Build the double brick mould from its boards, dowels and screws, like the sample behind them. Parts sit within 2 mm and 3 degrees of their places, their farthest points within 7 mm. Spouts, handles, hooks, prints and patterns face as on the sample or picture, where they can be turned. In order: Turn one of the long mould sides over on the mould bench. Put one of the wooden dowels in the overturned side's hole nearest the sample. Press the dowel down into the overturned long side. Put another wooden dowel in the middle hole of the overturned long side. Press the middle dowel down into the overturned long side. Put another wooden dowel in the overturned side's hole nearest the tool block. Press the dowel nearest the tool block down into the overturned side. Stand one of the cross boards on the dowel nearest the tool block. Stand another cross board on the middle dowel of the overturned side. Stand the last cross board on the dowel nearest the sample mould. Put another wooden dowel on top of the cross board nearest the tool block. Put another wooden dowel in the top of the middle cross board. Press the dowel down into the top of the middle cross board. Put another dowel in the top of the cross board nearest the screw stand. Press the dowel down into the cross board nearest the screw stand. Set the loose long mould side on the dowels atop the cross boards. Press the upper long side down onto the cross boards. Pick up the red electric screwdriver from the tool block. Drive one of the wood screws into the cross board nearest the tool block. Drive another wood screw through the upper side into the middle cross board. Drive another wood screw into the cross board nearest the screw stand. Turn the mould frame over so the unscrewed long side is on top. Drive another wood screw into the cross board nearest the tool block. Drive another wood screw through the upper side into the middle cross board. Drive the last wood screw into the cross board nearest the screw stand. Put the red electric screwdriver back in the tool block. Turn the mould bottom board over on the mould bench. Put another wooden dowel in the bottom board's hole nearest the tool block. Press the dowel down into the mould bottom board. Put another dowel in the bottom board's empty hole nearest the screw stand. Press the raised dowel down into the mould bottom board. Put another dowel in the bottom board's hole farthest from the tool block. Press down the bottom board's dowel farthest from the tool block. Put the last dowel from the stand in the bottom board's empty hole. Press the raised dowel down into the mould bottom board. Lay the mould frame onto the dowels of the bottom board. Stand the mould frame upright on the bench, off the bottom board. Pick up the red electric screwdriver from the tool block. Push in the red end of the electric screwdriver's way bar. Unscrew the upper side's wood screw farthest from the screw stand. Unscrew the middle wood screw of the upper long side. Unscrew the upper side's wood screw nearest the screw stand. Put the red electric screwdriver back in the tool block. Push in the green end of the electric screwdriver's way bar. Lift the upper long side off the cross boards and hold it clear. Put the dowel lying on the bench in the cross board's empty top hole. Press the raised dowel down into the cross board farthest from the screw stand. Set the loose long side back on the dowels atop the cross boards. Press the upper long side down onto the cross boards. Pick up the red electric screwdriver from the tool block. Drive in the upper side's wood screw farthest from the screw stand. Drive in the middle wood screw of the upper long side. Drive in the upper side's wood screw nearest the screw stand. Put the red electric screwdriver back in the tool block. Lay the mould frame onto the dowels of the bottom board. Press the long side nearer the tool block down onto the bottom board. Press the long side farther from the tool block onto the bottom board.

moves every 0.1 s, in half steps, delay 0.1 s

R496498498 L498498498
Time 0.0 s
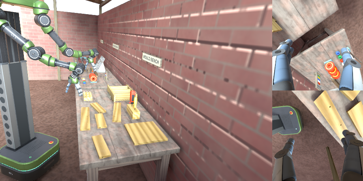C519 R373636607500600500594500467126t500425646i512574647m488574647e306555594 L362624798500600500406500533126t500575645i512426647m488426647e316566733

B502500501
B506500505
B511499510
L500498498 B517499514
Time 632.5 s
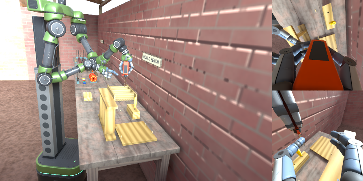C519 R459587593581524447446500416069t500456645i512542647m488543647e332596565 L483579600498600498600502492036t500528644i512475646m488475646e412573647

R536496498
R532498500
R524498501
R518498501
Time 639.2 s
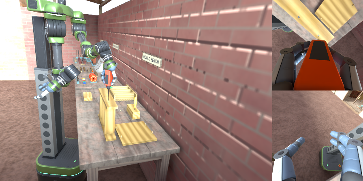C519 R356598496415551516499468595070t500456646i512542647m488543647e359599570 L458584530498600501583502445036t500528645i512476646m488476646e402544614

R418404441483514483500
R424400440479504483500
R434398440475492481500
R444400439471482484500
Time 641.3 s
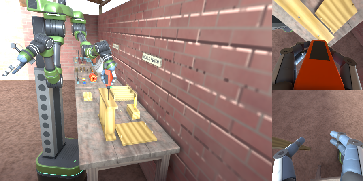C519 R339562469432571480474503596070t500456646i512542647m488543647e361593546 L458584530498600501583502445036t500528645i512476646m488476646e402545614

R565514484492456496500
R577524487492454494500
R588538497494454494500
R596548504498454494500
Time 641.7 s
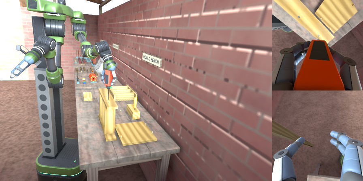C519 R349564465440571463454507588070t500456646i512542647m488543647e361595551 L458584530498600501583502445036t500528645i512476646m488476646e402545614

R601560516500454494500
R602568524502454492500
R600574536504456492500
R597576546508458492500
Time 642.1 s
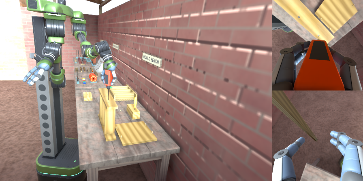C519 R369576467457572446429510570070t500456646i512542647m488543647e358599568 L458584530498600501583502445036t500528645i512476646m488476646e402545614

R591578555508462492500
R586580561510464491500
R578580570510466491500
R570576570512468491500
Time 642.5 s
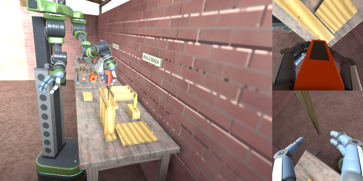C519 R386590476473577442416510553070t500456646i512542647m488543647e352599581 L458584530498600501583502445036t500528645i512476646m488476646e402544614

R545554553508478494500
hold
R505506510
hold
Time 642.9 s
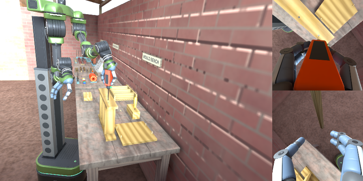C519 R394599484482580442410511543070t500456646i512542647m488543647e348599588 L458584530498600501583502445036t500528645i512476646m488476646e402544614

hold
hold
hold
hold
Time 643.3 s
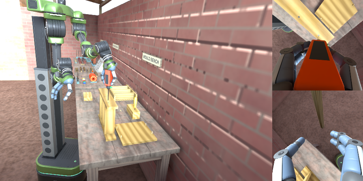C519 R394599484482580442410511543070t500456646i512542647m488543647e348599587 L458584530498600501583502445036t500528645i512476646m488476646e402544614

R496496502 Lt500467487i500525489m500526488
hold
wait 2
L498502502
L498508502498500498500
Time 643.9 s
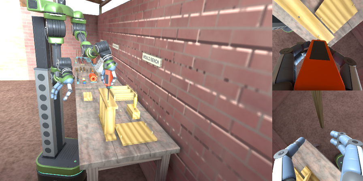C519 R394599483482580442410511543070t500456646i512542647m488543647e348599587 L458584530498600501583502445036t500528645i512476645m488476646e402544614

L498512502
L498512504
L496510504
L496510504
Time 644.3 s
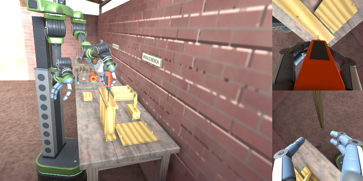C519 R394599484482580442410511543070t500456646i512542647m488543647e348599587 L458587530499600500583501445036t500528645i512476645m488476646e402546614

L498510502
L498510502
L498508502
L496512504
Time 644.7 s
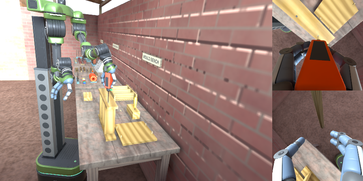C519 R394598484483580442410511543070t500456646i512542647m488543647e348599587 L458589529499600500583501445036t500528645i512475645m488476645e402546614

L496514504
L496516504
hold
L498516504
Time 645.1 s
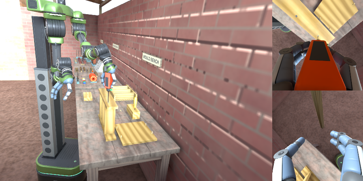C519 R394598484483580442410511543070t500456646i512542647m488543647e348599587 L458589529499600499583500445036t500528645i512475645m488476645e402546614

hold
L496516504
Lt500466484i500524492m500525492
L496516504
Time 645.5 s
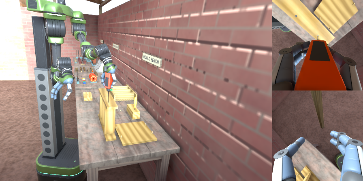C519 R394599484483580442410511543070t500456646i512542647m488543647e349599587 L458589529499600499584500445036t500528645i512475645m488476645e402546614

hold
hold
hold
hold
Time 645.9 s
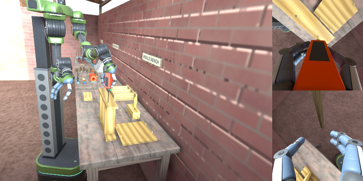C519 R394599484483580442410511543070t500456646i512542647m488543647e349599587 L458589529499600499584500445035t500527644i512474645m488475645e402545614

L496518506
L496520504
hold
L496522504
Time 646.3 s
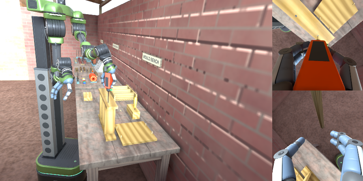C519 R394598484483580442410511543070t500456646i512542647m488543647e349599587 L458589529499600499584500445035t500527644i512474645m488475645e402546614

hold
L496520506
hold
L496522506
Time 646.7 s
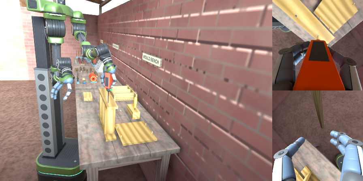C519 R394598484483580442410511543070t500456646i512542647m488543647e349599587 L458589529499600499584500445035t500527644i512474645m488475645e402545614

hold
hold
hold
hold
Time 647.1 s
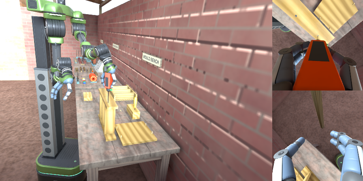C519 R394598484483580442410511543070t500456646i512542647m488543647e349599587 L458589529499600499584500445035t500527644i512474645m488475646e402545614

hold
hold
L496520506
hold
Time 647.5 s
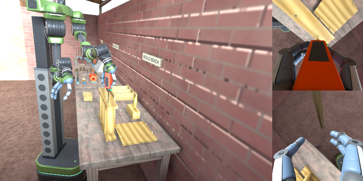C519 R394598484483580442410511543070t500456646i512542647m488543647e349599587 L458589529499600499584500445035t500527644i512474645m488475646e402545614

hold
hold
hold
hold
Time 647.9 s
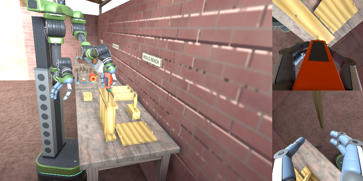C519 R394598484483580442410511543070t500456646i512542647m488543647e349599587 L458589529499600499584500445035t500527644i512474645m488475646e402546614

hold
hold
hold
hold
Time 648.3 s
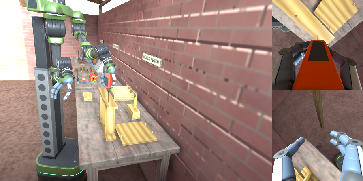C519 R394598484483580442410511543070t500456646i512542647m488543647e349599587 L458589529499600499584500445036t500527644i512474645m488474646e402546614

hold
hold
hold
hold
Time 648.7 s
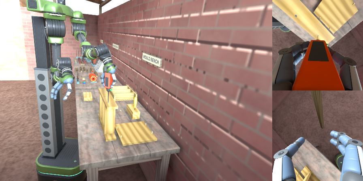C519 R394598484483580442410511543070t500456646i512542647m488543647e349599587 L458589529499600499584500445035t500527644i512474645m488475646e402546614

L496522504
hold
hold
L496520506
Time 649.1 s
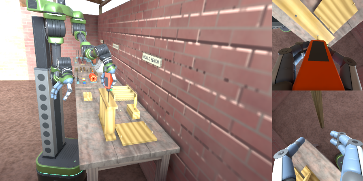C519 R394598484483580442410511543070t500456646i512542647m488543647e349599587 L458589529499600499584500445036t500526644i512474645m488475646e402545614

hold
hold
hold
hold
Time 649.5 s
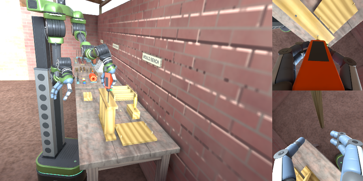C519 R394598484483580442410511543070t500456646i512542647m488543647e349599587 L458589529499600499584500445036t500526644i512474645m488475646e402545614

hold
hold
hold
hold
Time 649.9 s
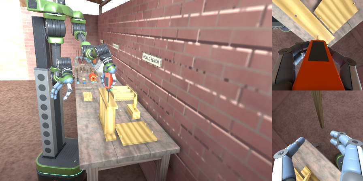C519 R394598484483580442410511543070t500456646i512542647m488543647e349599587 L458589529499600499584500445036t500526644i512474645m488474646e402546614

hold
hold
hold
hold
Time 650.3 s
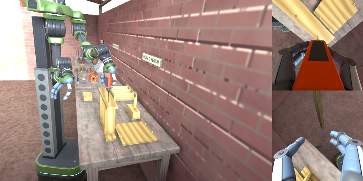C519 R394598484483580442410511543070t500456646i512542647m488543647e349599587 L458589529499600499584500445036t500526644i512474645m488474646e402546614

hold
hold
hold
L494512506
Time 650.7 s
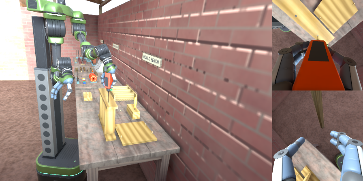C519 R394598484483580442410511543070t500456646i512542647m488543647e349599587 L458589529499600499584500445036t500526644i512474645m488475646e402546614

L496504506502500502500
L496498504
L496492504
L494488504
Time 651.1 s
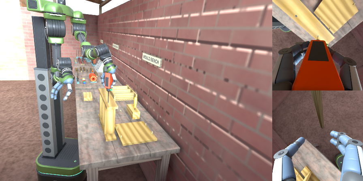C519 R394599483482580442410511543070t500456646i512542647m488543647e349599587 L458589529499600500584501445036t500527644i512474645m488475646e402546614

L494486506
hold
hold
hold
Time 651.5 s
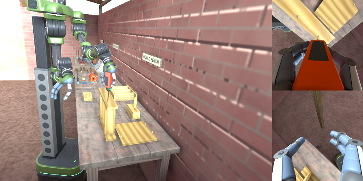C519 R394598484482580442410511543070t500456646i512542647m488543647e348599587 L458588530499600500584501445036t500526644i512474645m488474646e402546614

hold
hold
hold
hold
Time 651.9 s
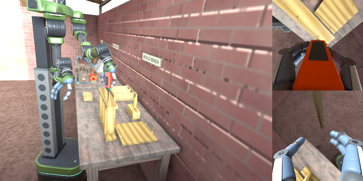C519 R394599483482580442410511543070t500456646i512542647m488543647e348599587 L458588529498600500584502445036t500526644i512474645m488474646e402546614

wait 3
R498498502
L498494502
hold
hold
L496494504
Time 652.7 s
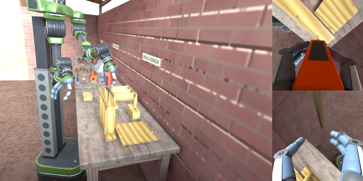C519 R394598483482580442410511543070t500456646i512542647m488543647e349599587 L458587529498600500584501445036t500526644i512474645m488474646e402545614

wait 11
L498498502
hold
L498500504
L496500504
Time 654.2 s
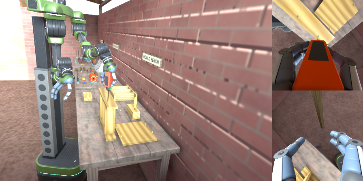C519 R394599483482580442410511543070t500456646i512542647m488543647e349599587 L458588529498600500584502445036t500526644i512474645m488474646e402545614

L496502504
hold
L498500502
L498500502
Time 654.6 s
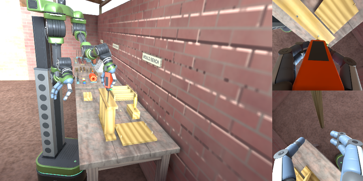C519 R394599483482580442410511543070t500456646i512542647m488543647e349599587 L458588530498600500584502445036t500526644i512474645m488474646e402546614

L498500502
L496500504
L496502504
L498496504
